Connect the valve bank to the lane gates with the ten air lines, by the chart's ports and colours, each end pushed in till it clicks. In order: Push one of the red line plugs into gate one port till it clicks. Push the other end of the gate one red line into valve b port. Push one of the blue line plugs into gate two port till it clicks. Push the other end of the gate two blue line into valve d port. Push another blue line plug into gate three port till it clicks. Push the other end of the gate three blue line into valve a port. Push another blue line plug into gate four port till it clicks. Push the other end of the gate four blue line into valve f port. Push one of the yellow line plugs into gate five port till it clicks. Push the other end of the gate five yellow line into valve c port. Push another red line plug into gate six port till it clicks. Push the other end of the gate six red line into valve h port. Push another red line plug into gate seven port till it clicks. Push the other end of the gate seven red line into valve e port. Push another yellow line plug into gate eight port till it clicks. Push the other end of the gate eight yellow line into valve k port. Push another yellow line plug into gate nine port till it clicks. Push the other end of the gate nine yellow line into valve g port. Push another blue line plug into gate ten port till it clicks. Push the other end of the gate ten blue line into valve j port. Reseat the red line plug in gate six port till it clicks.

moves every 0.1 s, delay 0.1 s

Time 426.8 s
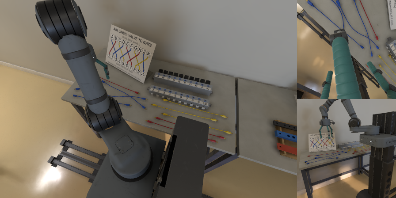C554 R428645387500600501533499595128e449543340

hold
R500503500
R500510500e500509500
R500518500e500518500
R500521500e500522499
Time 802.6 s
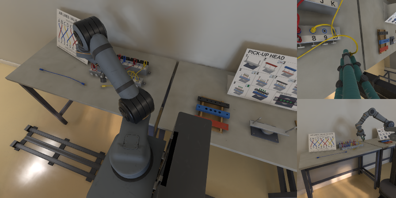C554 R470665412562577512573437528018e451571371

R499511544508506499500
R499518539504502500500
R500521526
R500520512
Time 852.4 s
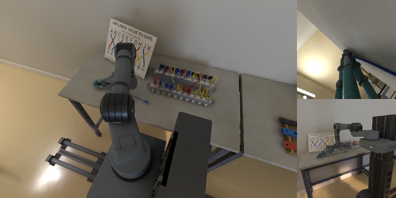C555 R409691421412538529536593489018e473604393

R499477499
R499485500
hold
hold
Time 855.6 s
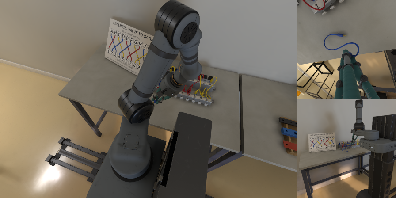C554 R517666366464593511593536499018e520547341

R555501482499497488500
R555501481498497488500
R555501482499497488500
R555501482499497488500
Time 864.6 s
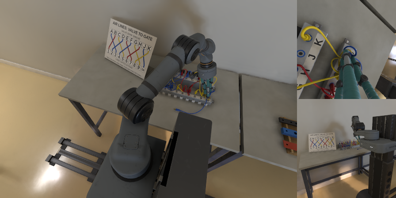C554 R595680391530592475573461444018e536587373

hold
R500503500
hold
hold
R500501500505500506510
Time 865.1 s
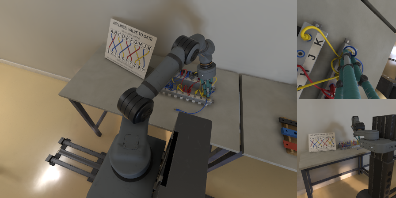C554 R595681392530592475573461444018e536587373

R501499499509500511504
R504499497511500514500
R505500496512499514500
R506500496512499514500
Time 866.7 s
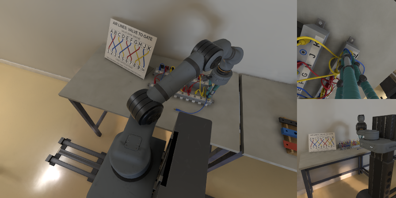C554 R597681389501600500580499440012e552584359

R500501500
R500504500
R500507500
R500511500
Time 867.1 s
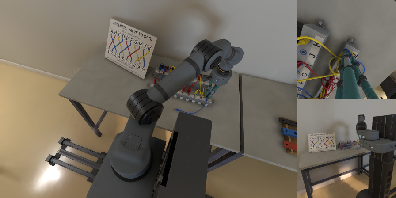C554 R598681390501600500580499440012e553584360

R500514500
R500514500
R501513500
R501512500
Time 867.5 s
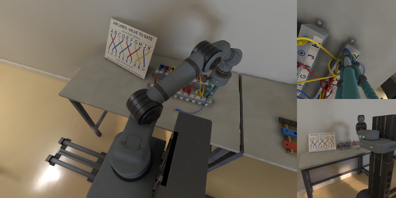C554 R598683390501600500580499440012e553585360

R501511500
R501506501
R501502501
R501500501
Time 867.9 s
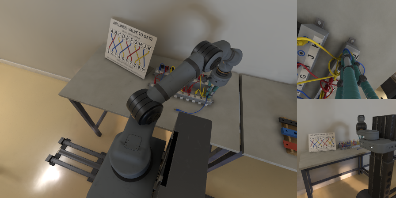C554 R597683389501600500580499440012e553585360

R501499500
hold
hold
hold
R501498501500500500515
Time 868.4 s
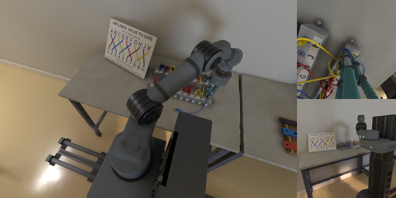C555 R597683389500600500580499440012e552585360

hold
hold
hold
hold
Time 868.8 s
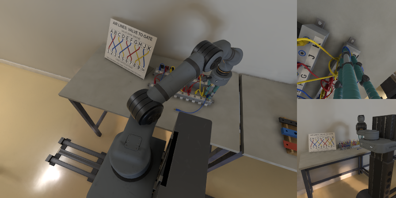C555 R597682389500600500580499440027e553585360

hold
R500498499500500500503
R500488500
R501475500
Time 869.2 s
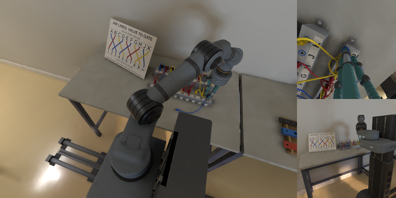C555 R597680389500600500580500440029e552583359

R502464500
R503456500
R499459499
R499466500
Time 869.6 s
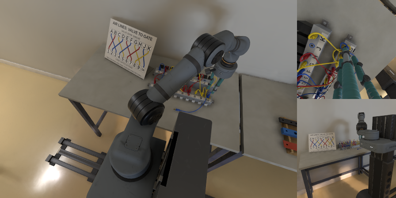C554 R598663389501600500580499440030e550575357

R499481501
hold
hold
hold
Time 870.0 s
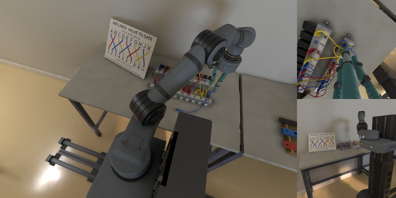C554 R597658389501600500580499440030e550573357

hold
hold
B496500500
B487500500
B475500500
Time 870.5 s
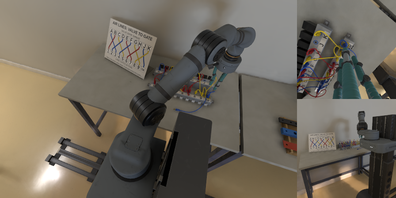C555 R598658389501600500580499440030e551573356

B462500500
B451500500
B444500500
B440500500
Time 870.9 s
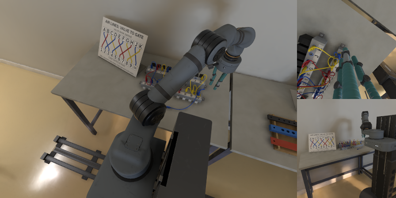C555 R597659389501600500580499440030e550573356

B438500500
B441501500
B446501500
B453500500
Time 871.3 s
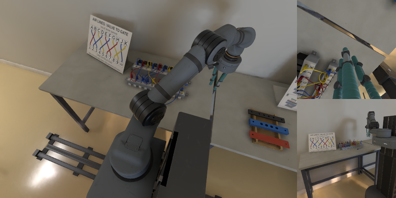C554 R597659389500600500580500440030e549573357

B463500500
B475500500
B488500500
hold
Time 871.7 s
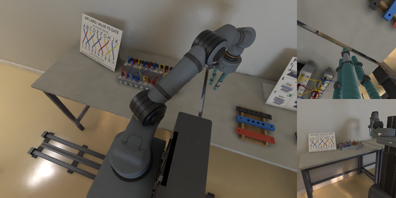C554 R597659389500600500580500440030e549573357

hold
hold
hold
hold
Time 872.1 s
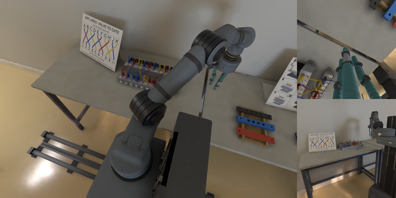C555 R597659389500600500580499440030e550573357

hold
hold
R491500499503498507500
R482501497507497513500
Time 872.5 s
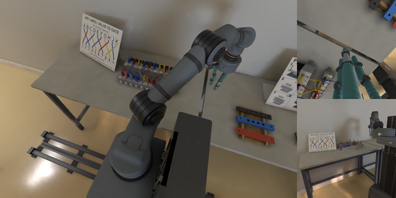C555 R596659389496600501581504441030e551573355

R475501495509497515500
R465502496509496516500
R456504496508496516500
R452506496508496516500
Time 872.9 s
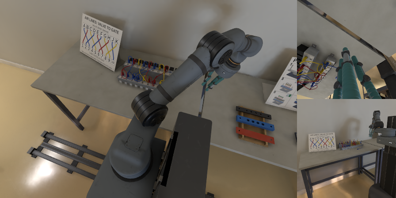C554 R581660387473596513580529448030e552570350

R449506496508496515500
R448507495507496515500
R447508495507496514500
R448510495506497514500
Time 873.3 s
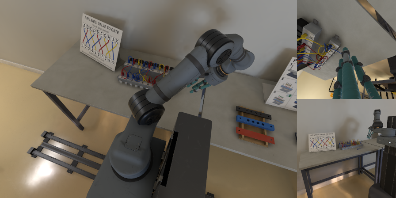C554 R558663386453585522574552457030e549568348

R448511496506497514500
R449512496506496513500
R449513496507496513500
R450514496507497514500
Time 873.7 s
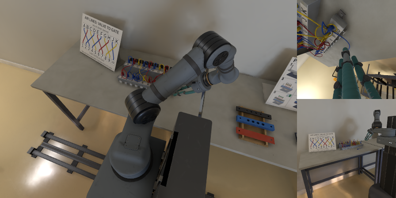C555 R535669384436572527564569467030e549571348

R451517496507497514500
R453519497507496515500
R457521497507496515500
R462523498507496515500
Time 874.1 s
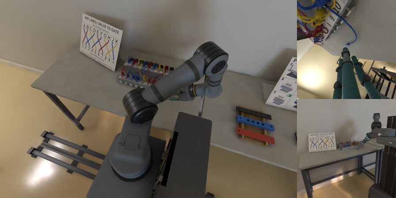C555 R514677383420552530548585479030e553585351

R471525500507497512500
R479525501505498509500
R489516500502499505500
hold
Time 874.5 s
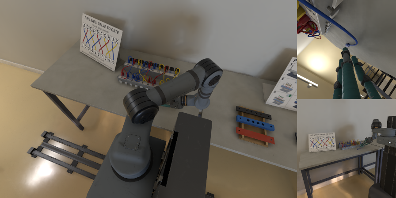C555 R504687383412537530535593487030e557603354

R501500500500500499500
R501500500
R498501501
R485503507500496498500
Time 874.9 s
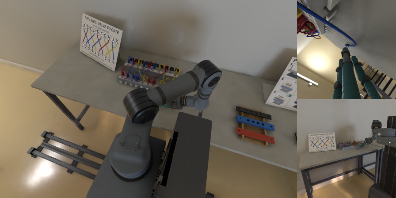C555 R504687383412537530535593488030e557602355

R472506512500493497500
R471510513499494498500
R479512509499497499496
R490510504
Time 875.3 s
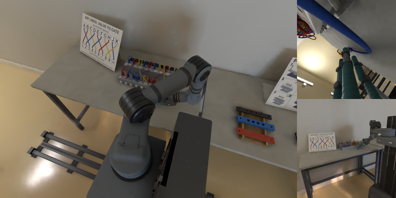C555 R494691388411540523539592490030e549604364

R498508501
hold
hold
hold
R500502500500500500496
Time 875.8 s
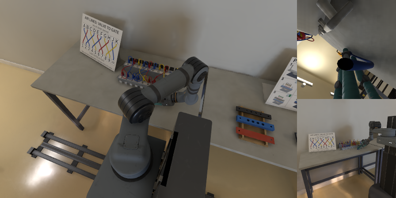C554 R493692388411540523538592490026e548606365

R500503500
hold
R500502499500500499500
R500502499500500499479
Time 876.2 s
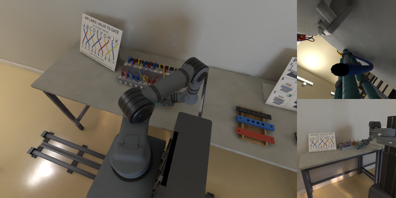C554 R493693388411539523538592490022e548607364

hold
hold
hold
hold
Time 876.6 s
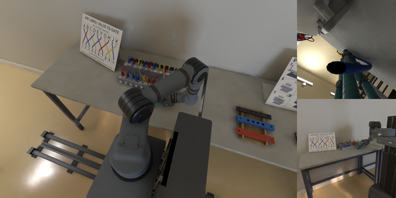C554 R493693388411539523538592490018e548607364

hold
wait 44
R500498500
R500492500
R500485500
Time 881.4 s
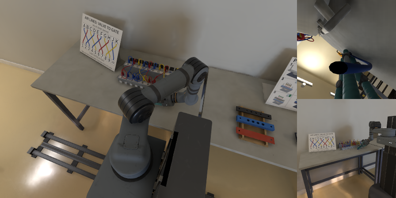C555 R493692388411540523539592490018e548605364

R500478500
R500480500
hold
hold
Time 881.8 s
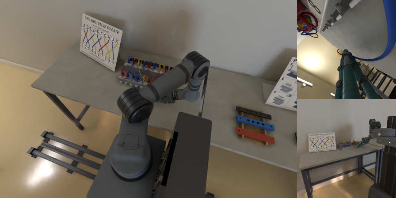C554 R493684388412540523539591490018e547598364

hold
R500500500
hold
R500495501500500498500
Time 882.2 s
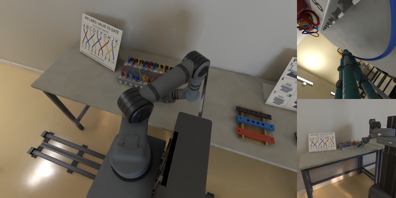C554 R493684388411540523539592490018e547598364

R503482504500499493500
R505472506499497487500
R506471509499495483500
R509475513499495483500
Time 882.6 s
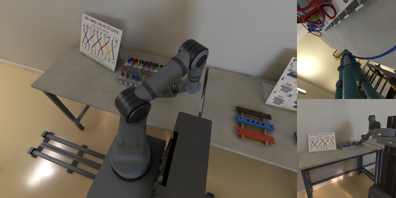C554 R495674391419556520555583491018e537579363

R512478517499495483500
R515480519500495482500
R517482521500495482500
R519484523500496482500
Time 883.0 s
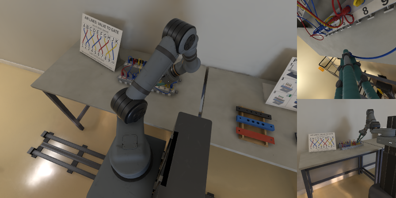C554 R502665399437576514576565495018e522564362

R520487525499496482500
R522488526499496482500
R522490526500496482500
R523492527501496481500
